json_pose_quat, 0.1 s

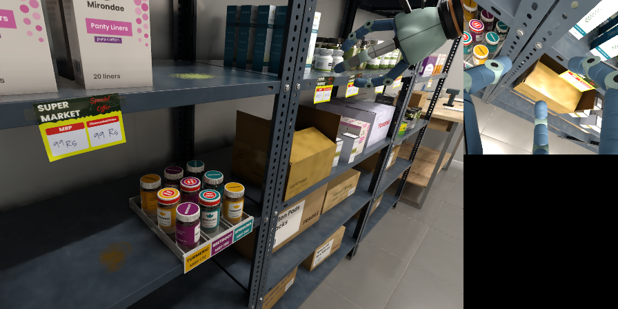R 382 -1 1265, 84 15 -52, 21 -97 8, 72, tips 0 -45 147, 37 22 147, -37 22 147. Base. Camera 80 520 1295, 72 -57 -40, -59 -80 8
{"arm": {"position": [0.382, -0.001, 1.265], "rotation": [0.020, -0.864, -0.112, -0.490], "gripper": 0.072, "thumb": [0.000, -0.045, 0.147], "index": [0.037, 0.022, 0.147], "middle": [-0.037, 0.022, 0.147]}, "base": [0.000, 0.000, 0.000]}

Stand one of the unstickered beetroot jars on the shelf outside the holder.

{"arm": {"position": [0.381, 0.029, 1.266], "rotation": [-0.006, -0.866, -0.165, -0.472], "gripper": 0.042, "thumb": [0.000, -0.037, 0.145], "index": [0.025, 0.015, 0.144], "middle": [-0.025, 0.015, 0.144]}}
